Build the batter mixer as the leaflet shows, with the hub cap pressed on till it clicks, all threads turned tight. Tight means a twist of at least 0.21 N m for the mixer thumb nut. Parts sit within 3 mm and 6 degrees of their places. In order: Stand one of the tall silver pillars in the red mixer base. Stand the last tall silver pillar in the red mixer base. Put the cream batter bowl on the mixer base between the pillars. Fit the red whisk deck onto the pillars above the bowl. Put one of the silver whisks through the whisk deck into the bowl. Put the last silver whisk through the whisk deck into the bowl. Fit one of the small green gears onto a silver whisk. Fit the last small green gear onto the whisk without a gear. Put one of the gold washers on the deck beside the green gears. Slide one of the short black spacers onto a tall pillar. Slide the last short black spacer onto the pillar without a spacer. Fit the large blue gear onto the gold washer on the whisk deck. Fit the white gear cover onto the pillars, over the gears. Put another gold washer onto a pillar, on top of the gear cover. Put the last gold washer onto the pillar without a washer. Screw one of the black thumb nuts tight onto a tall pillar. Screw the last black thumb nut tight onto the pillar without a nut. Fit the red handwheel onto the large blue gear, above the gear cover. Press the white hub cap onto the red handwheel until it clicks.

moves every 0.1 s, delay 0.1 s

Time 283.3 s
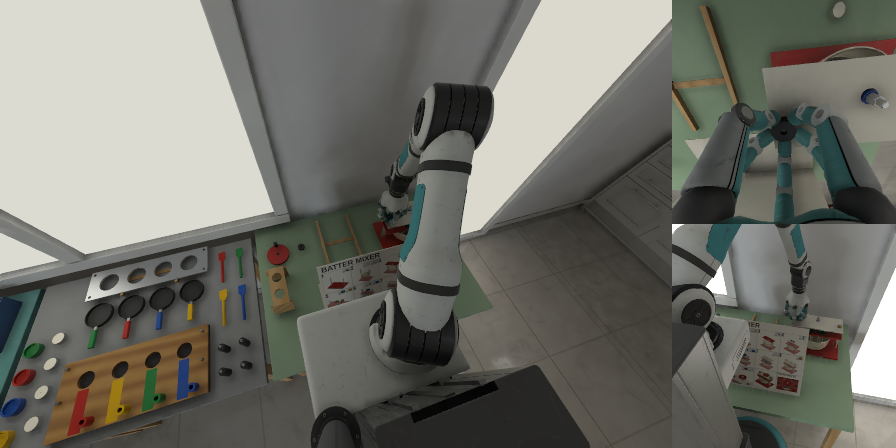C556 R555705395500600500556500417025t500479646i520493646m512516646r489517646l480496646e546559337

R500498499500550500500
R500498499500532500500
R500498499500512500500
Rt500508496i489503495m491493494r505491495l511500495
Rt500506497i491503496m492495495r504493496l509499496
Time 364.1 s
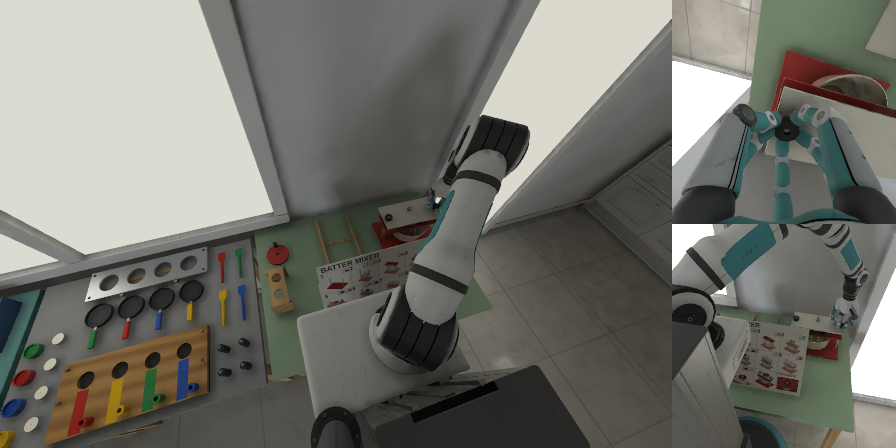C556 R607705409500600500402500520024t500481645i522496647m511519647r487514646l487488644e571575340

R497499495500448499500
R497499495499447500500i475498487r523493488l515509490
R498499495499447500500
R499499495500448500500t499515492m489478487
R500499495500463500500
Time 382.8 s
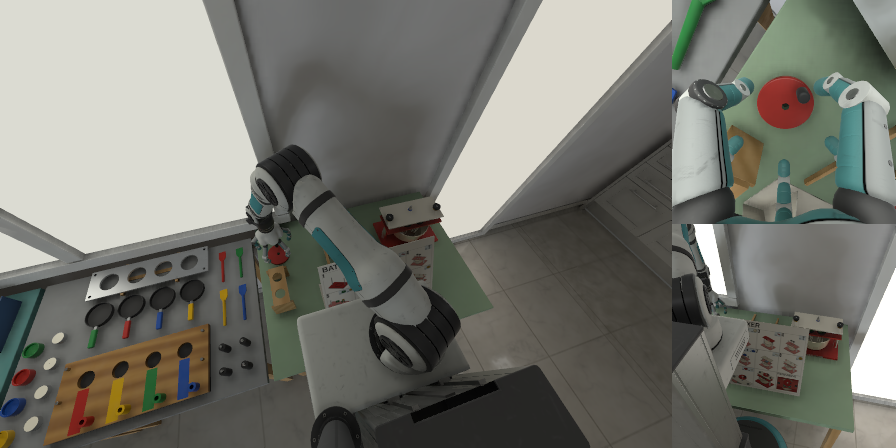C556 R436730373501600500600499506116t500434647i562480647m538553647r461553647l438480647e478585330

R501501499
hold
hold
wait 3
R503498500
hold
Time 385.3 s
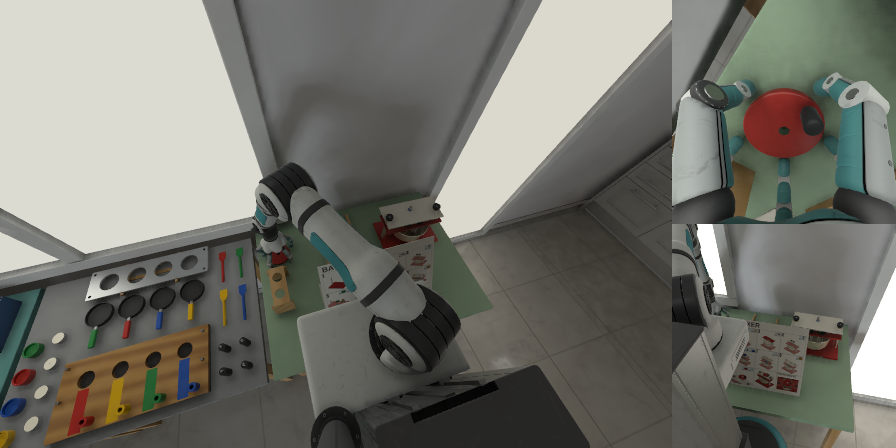C556 R436745374500600500600500507109t500439647i560480647m537551647r463551647l439480647e476597334

Ri496501500m497496500r503496500l504501500
Ri496501500r503496500
Ri496502500m497496500r503496500l504501500
Rt500504500i495502500m497496500r503496500l504501500
Rm497496500r503496500l504501500
Rt500504500i495501500m497496500r503496500l504501500
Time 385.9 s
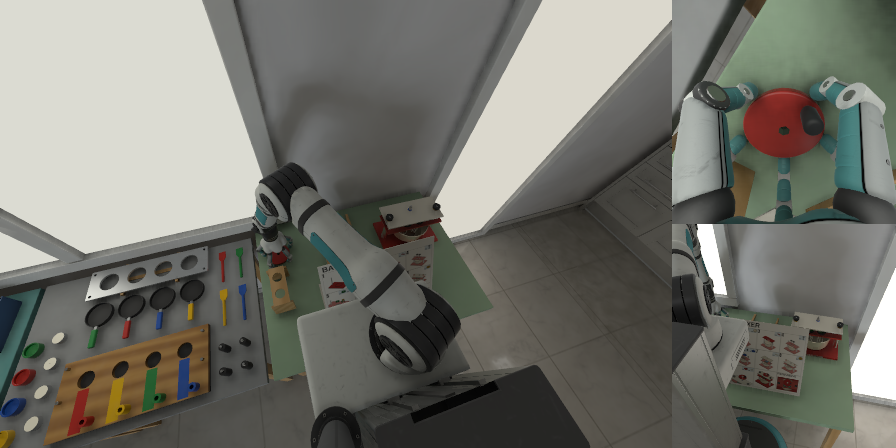C556 R436745374500600500600500507098t500442647i555482647m533546647r467545647l443482647e476597334

Rt500500499i499500500m500500499r500500499l504501500
Rl504501500
Rl505502500
hold
Rt500501500m499499500r501499500l501500499
Rt500509499i488504498m492489499r508490499l512504498
Rt500517498i477507496m485480496r514481496l522507495
Rt500522496i470510493m482475493r518475493l529510493
R501497499
R502489499l528509493
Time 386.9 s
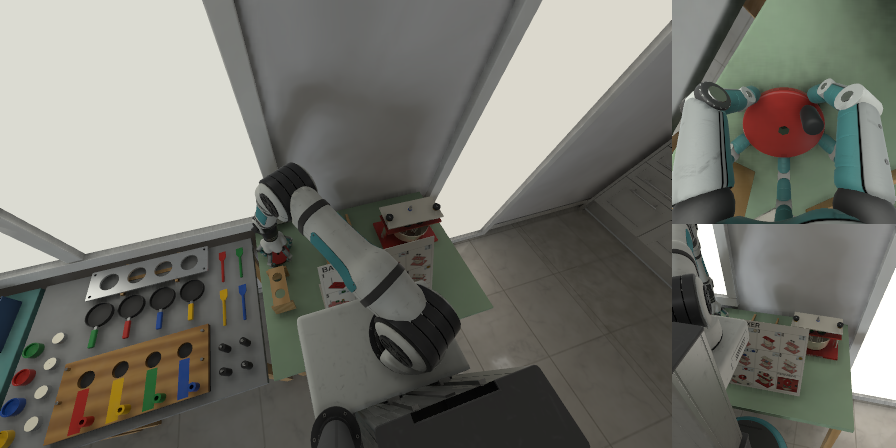C556 R436745374500600500600500507093t500445646i553483646m532544646r469543646l449483646e476597333

R503478500
R509465502500499500500r517477493
R518458503500497500500
R529457506500496500500
R538462509500496500500
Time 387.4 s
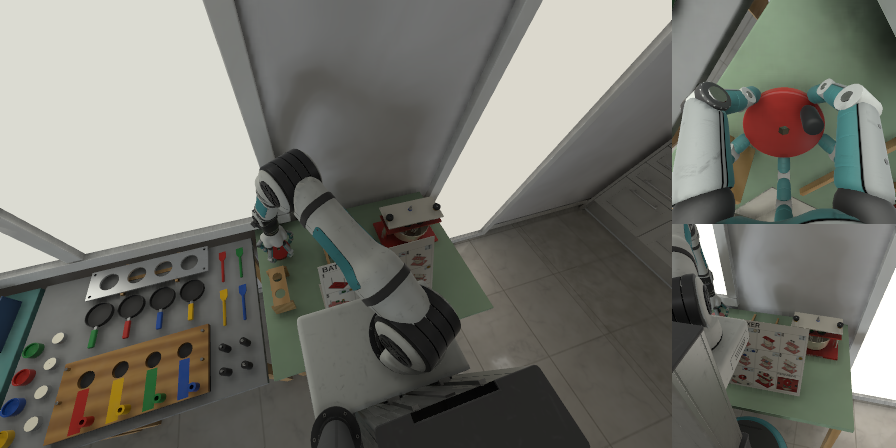C556 R441730375500600500599500510093t500445646i553483646m532544646r469543646l449483646e482581332

R545469511500495500500
R550474511500494500500
R553479511500493500500
R554482512500493500500
R554484512500493499500
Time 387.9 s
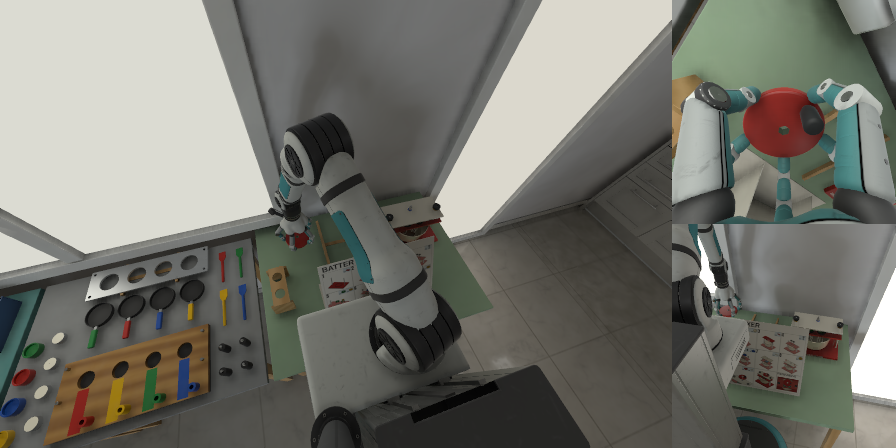C556 R466716381499600500598501521093t500445646i553483646m532544646r469543646l449483646e498567334

R554484512500493499500
R555484512500493499500
R555484512500493500500
R555484512500494500500
R554484512500494499500
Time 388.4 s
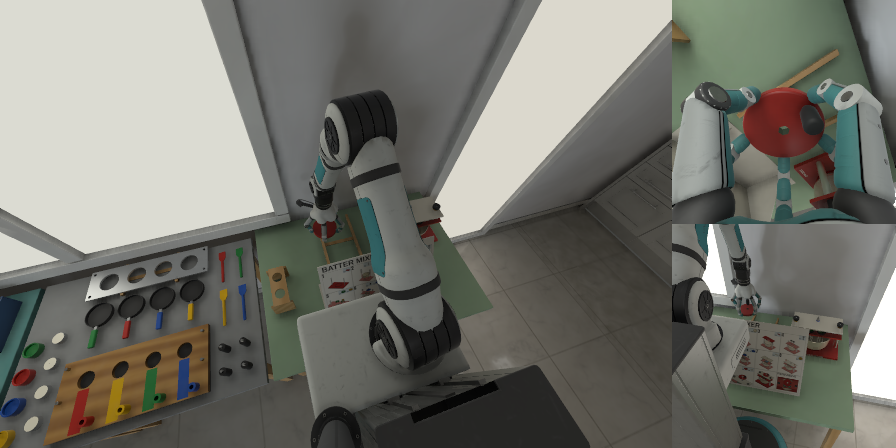C556 R495708387499600500594501533093t500445646i553483646m532544646r469543646l449483646e515559335

R554484512500493499500
R554485512500493499500
R555484513500493500500
R555484512500493500500
R555484513500494499500
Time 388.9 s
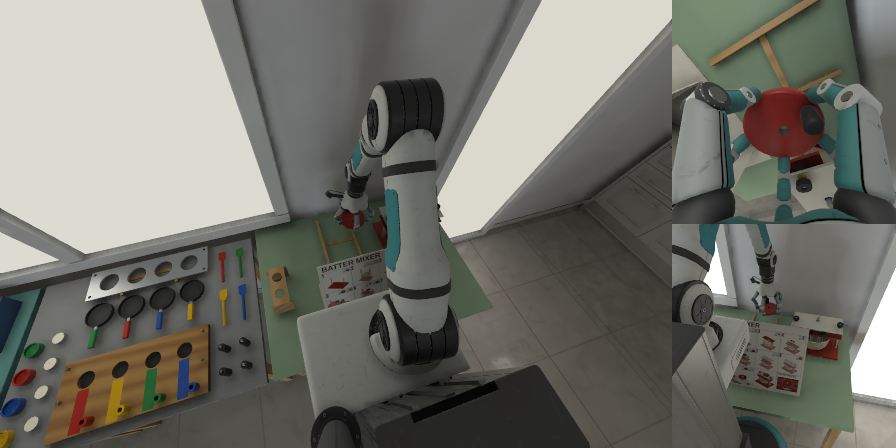C556 R523700394499600500589501545093t500445646i553483646m532544646r469543646l449483646e531554334

R554485512500494499500
R554485512500493499500
R554484512500493499500
R554484512500493500500
R553484512500493500500
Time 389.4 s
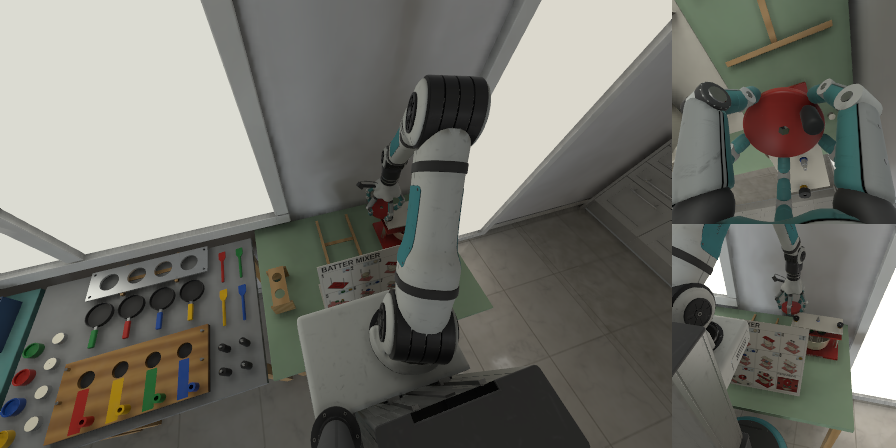C556 R552692401500600500583500556093t500445646i553483646m532544646r469543646l449483646e545554333

R553484512500493499500
R553485511500494499500
R553488511500494499500
R550492511501494500500
R541502509501495500500
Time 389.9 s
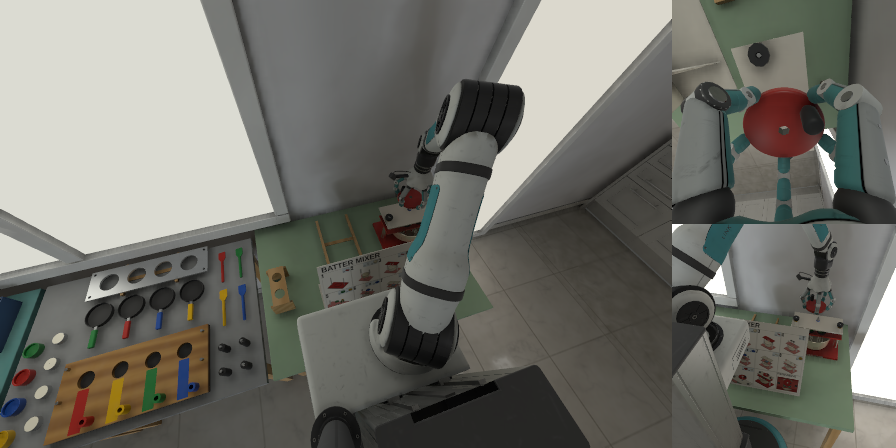C556 R580685407500600500575500566093t500445646i553483646m532544646r469543646l449483646e557558334

R531511506500496499500
R518519503
R507521501
R501514500
R500504499501499500500
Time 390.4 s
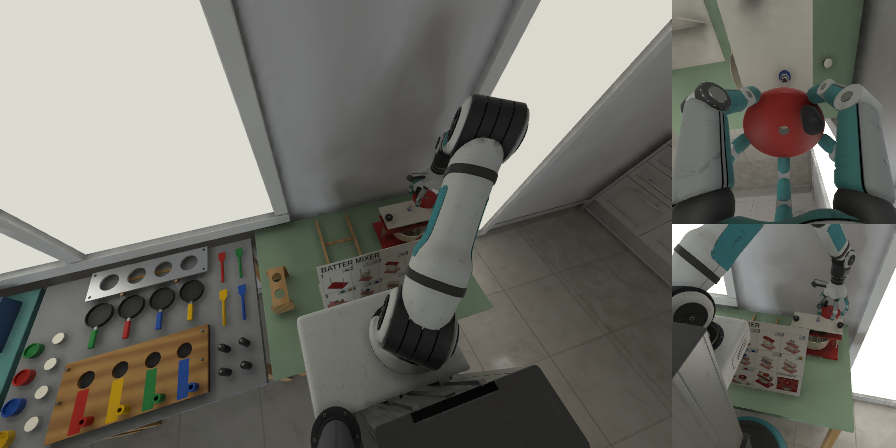C556 R592694410500600500572500569093t500445646i553483646m532544646r469543646l449483646e562565338

hold
R499499498500500500500
hold
hold
hold
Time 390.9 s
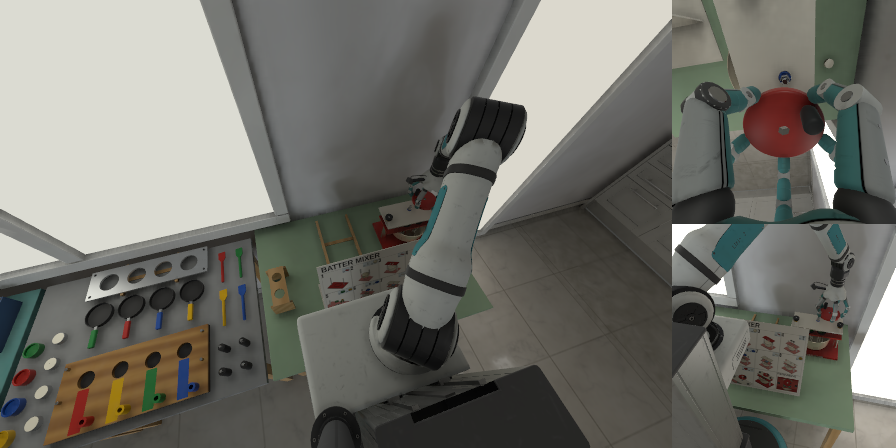C556 R592694410500600500572500570093t500445646i553483646m532544646r469543646l449483646e562565338

hold
hold
R498498498
hold
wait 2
R492500498500503500500
